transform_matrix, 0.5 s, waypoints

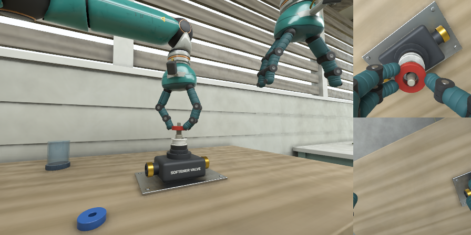R 459 -268 1074, 0 0 -100, 0 100 0, 126, tips 0 -75 146, 12 74 147, -12 74 147. L 540 -22 983, 0 1 -100, 31 95 0, 28, tips 0 23 145, 12 -22 146, -12 -23 146. Base. Camera 184 -4 981, 100 -4 5, -4 -100 0
right matrix: -1.000 0.001 0.003 0.459 0.001 1.000 0.004 -0.268 -0.003 0.004 -1.000 1.074; gripper: 0.126; thumb: 0.000 -0.075 0.146; index: 0.012 0.074 0.147; middle: -0.012 0.074 0.147
left matrix: -0.952 0.306 -0.004 0.540 0.306 0.952 0.005 -0.022 0.006 0.004 -1.000 0.983; gripper: 0.028; thumb: 0.000 0.023 0.145; index: 0.012 -0.022 0.146; middle: -0.012 -0.023 0.146
base: 0.000 0.000 0.000

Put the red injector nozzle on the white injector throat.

right matrix: -1.000 0.000 0.001 0.458 0.000 1.000 0.000 -0.268 -0.001 0.000 -1.000 1.073
left matrix: -0.952 0.307 -0.007 0.540 0.307 0.952 0.002 -0.022 0.008 0.000 -1.000 0.963; gripper: 0.013; thumb: 0.000 0.014 0.142; index: 0.012 -0.015 0.145; middle: -0.012 -0.015 0.143
